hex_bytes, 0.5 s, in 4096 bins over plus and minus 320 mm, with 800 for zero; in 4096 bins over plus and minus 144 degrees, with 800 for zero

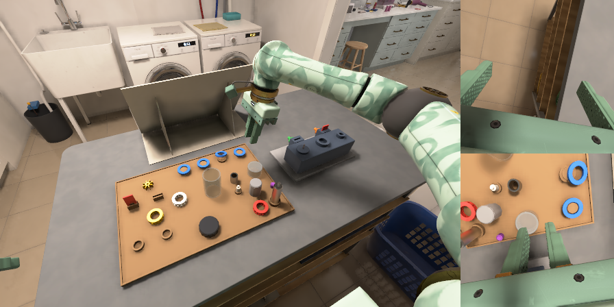R 62 381 466, -16 98 -7, -41 0 91, 22. L -493 446 116, -18 91 38, 91 0 42, 110. Base. Head -25 44. Camera 525, 0 70 72, 100 0 0

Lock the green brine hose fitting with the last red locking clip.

B528058EE7FF83E80ACD2800800800800800800000800800800800800
